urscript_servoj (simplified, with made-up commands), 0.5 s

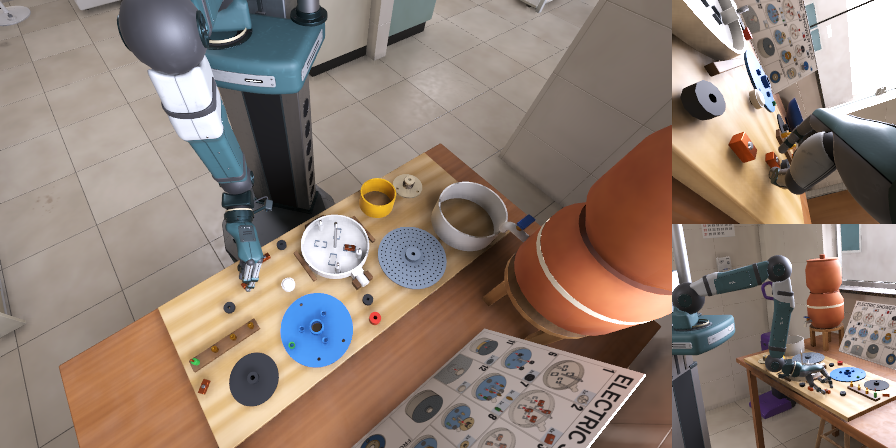R joints -20 71 122 -79 -29, 512 165 37, 57 -10 -82, 65 65 38, 13, tips 12 27 122, 15 67 126, 6 44 70. Torso joints 728. Base. Camera 732 419 748, -51 -10 -86, -23 97 2
servoj([-0.3558, 1.2475, 2.1344, -1.3748, -0.5034])
rq_move(219)
set_thumb([0.012, 0.027, 0.122])
set_index([0.015, 0.067, 0.126])
set_middle([0.006, 0.044, 0.070])
set_torso([0.728])
set_base([0.000, 0.000, 0.0000])

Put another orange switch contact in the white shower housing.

servoj([-0.3565, 1.2527, 2.1308, -1.3731, -0.5003])
rq_move(207)
set_thumb([0.023, 0.021, 0.126])
set_index([0.015, 0.067, 0.125])
set_middle([0.006, 0.043, 0.074])
set_base([0.000, 0.000, 0.0002])
